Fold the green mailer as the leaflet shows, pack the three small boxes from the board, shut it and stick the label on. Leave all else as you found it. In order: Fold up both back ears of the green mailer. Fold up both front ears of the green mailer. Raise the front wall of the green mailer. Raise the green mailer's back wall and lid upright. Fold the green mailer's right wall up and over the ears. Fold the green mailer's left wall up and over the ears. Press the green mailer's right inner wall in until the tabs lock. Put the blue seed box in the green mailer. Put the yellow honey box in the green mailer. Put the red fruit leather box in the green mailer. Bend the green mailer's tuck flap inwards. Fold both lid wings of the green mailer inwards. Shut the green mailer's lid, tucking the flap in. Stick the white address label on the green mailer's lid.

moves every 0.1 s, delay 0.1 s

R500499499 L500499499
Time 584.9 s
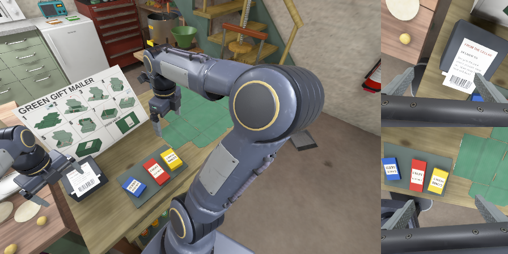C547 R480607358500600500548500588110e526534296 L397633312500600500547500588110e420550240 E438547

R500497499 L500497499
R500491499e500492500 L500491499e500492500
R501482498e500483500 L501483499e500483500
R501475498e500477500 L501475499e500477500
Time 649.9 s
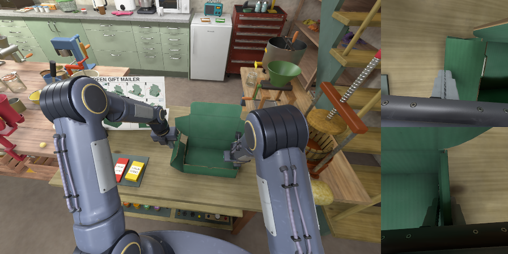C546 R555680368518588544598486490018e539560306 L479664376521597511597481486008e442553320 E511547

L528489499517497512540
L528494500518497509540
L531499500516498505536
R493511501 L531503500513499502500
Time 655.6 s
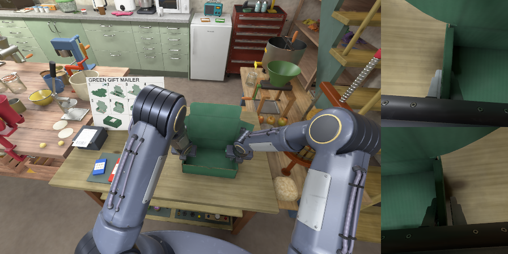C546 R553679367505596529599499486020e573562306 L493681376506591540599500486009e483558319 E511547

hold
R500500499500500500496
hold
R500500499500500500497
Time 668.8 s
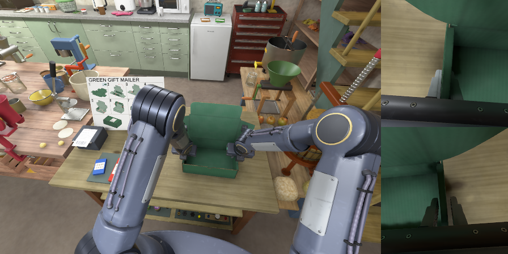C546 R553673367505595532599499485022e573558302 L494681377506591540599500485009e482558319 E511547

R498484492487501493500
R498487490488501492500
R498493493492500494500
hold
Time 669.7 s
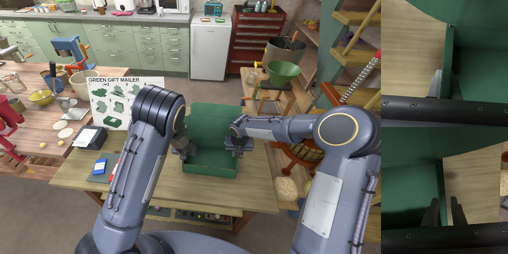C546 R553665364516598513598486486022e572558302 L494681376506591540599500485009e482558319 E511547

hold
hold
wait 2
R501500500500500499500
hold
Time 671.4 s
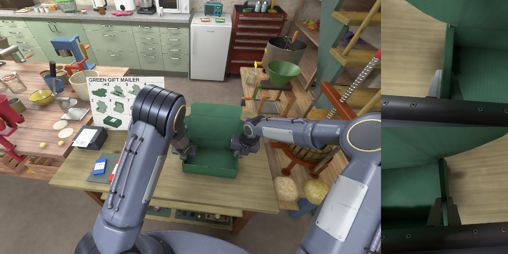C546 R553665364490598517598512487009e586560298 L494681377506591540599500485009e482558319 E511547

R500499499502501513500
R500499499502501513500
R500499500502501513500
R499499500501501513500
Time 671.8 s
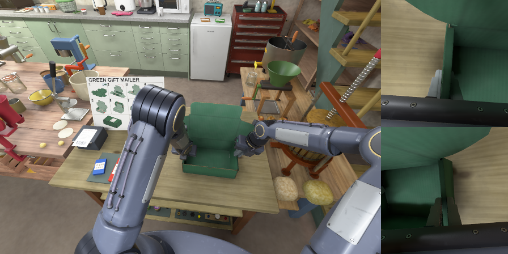C546 R553665364473594519595530487010e596564295 L494681377506591540599500485009e482558319 E511547

R499499500501501513500
R499498500501501513500
R499498500502501513500
R499498500502501513500
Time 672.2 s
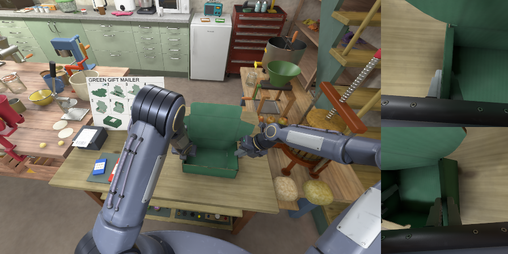C546 R553665364456587521588547488010e605571291 L494681377506591540599500485009e482558319 E511547

R498499500502501514500
R498499500502501513500e523527491
R498499500501501509500
hold
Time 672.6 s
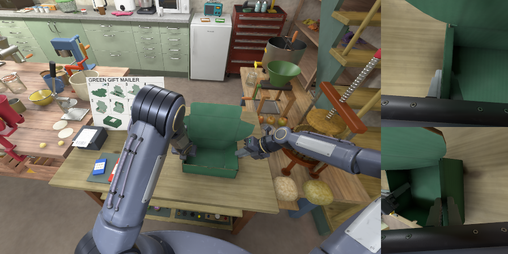C546 R553664364442578524578562490010e614580288 L494681377506591540599500485009e482558319 E511547

hold
hold
hold
hold
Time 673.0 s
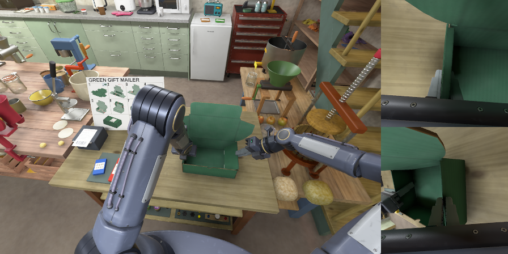C546 R553664364439576524576564489005e616582287 L494681377506591540599500485009e482558319 E511547

hold
hold
R498501500500500499500
R498502500499500494500
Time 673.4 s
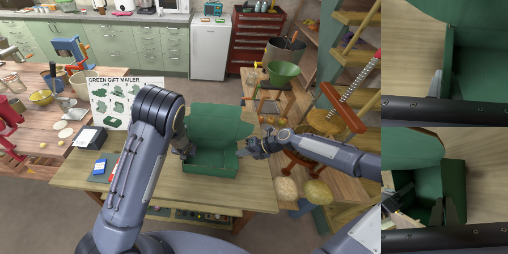C546 R553664364439575524576565489005e616582287 L494681377506591540599500485009e482558319 E511547

R498502499498500488500
R498502499498500485500
R498502499498500485500
R498502499498500485500
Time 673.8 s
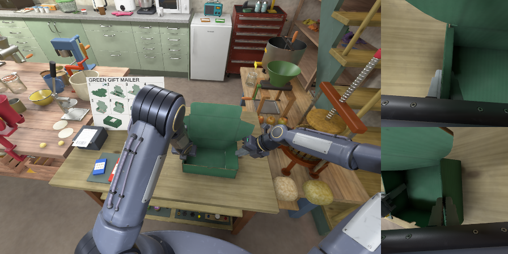C546 R553664364451584522585552488005e610575290 L494681377506591540599500485009e482558319 E511547

R498503499498500485500
R499503499498500485500
R499503499498500485500
R499503499498500485500
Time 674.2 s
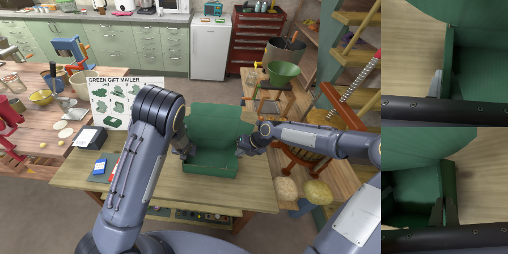C546 R553664364472594520594531486005e596564294 L494681377506591540599500485009e482558319 E511547

R499503499498500486500
R500503499498500491500
R500503499499499496500
hold
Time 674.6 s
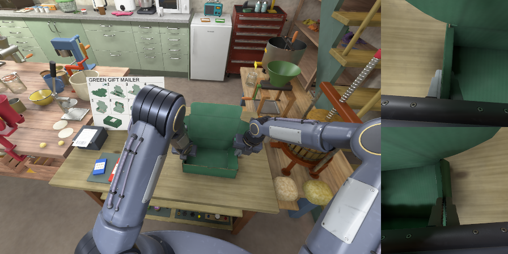C546 R553664364484597518597518486005e589560297 L494681377506591540599500485009e483558319 E511547

R500503499500500499500
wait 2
R500502499500500499532
R499501499
R499500499
R499500500501500498500
R498503502503500494500
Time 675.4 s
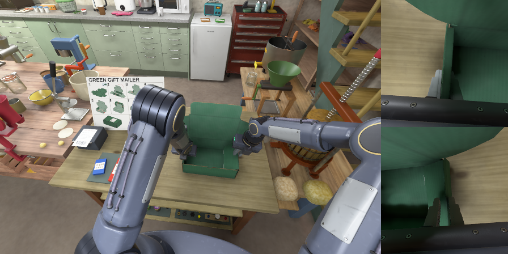C546 R553664364485597517597518486022e588560297 L494681377506591540599500485009e482558319 E511547

R496507505506501489500
R494512507509501486500
R494517508510501487500
R495521506511500491500
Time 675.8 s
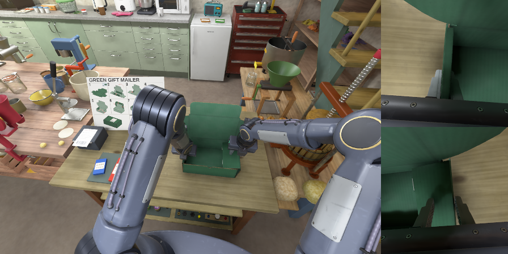C546 R552666366500597526599503486038e580557299 L494681377506591540599500486009e483558320 E511547

R498517502511500495500e471497507
R499517499510500498500e469498507
R499517499508500499500e464500508
R499517499505500499500e466503509
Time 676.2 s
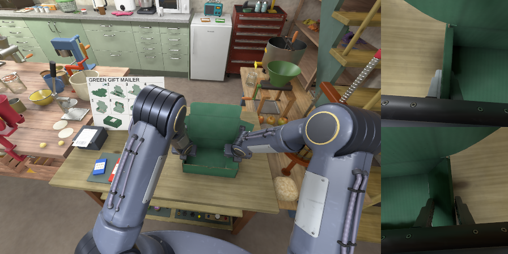C546 R550674367506592539599499486038e566556302 L494681377506591540599500486009e483558319 E511547

R501516499502500500480
R506510498
R510503498
R508499498
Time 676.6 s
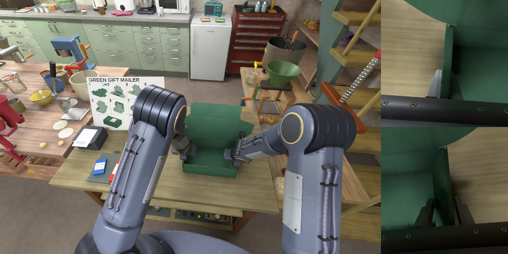C546 R552679367506591542599500486036e556557305 L494682377506591540599500486009e483558319 E511547

hold
hold
R502498500500500499491
hold
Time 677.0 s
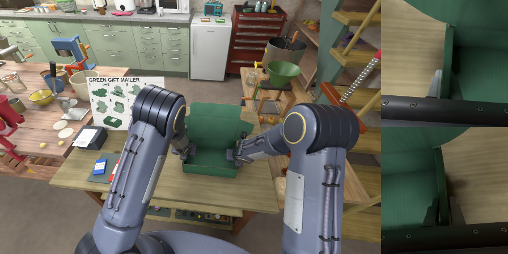C546 R553679366506591542599500486013e557557305 L494682377506591540599500486009e483558319 E511547

hold
hold
hold
hold
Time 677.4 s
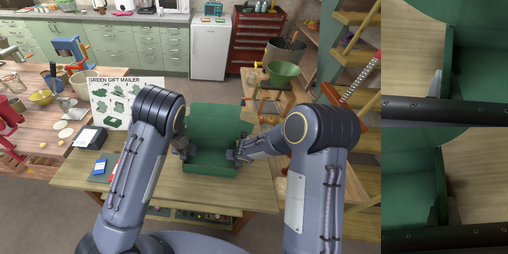C546 R553679366506591541599500486010e558557305 L494682377506591540599500486009e483558319 E511547

R501500500
R502504500
R502509500
R502512500
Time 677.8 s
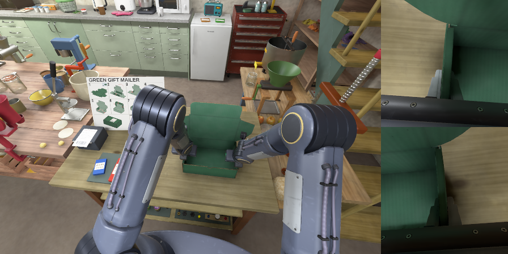C546 R553680366506591542599500486010e557558305 L494682377506591540599500486009e483558319 E511547

R502516500
R502515500500501500500
hold
hold
